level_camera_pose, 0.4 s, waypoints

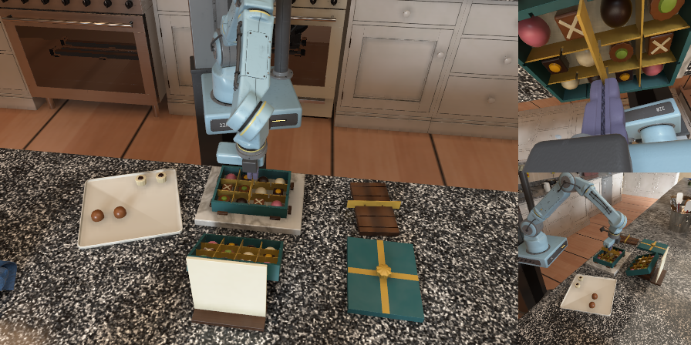R -13 669 777, 2 98 21, -99 0 13, 1. Base. Camera 761, 0 65 76, 100 0 0
R497667444502598521401500513001 B500500500

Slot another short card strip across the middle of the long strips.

R497669445502598521401500513000
